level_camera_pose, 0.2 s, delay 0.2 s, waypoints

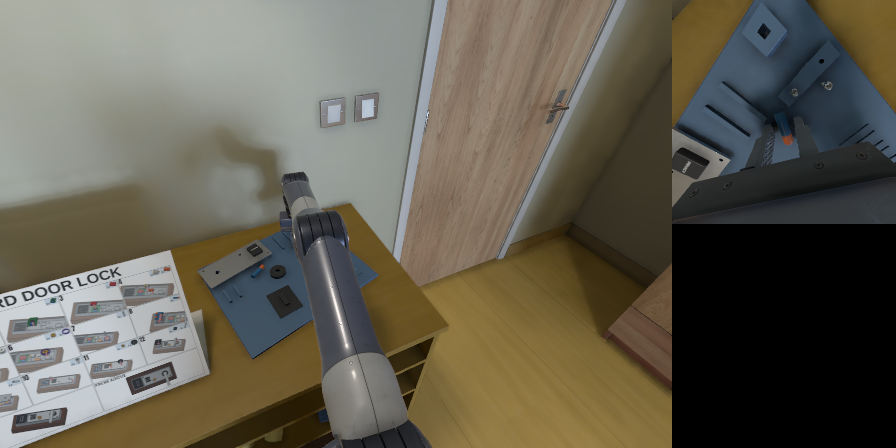R -114 709 758, 0 100 0, 99 0 14, 30. Base. Camera 734, 0 64 77, 100 0 0
R471677439500600500599500514030 B500500500

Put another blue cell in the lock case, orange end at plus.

R472677439499600499599501515022 B500499500
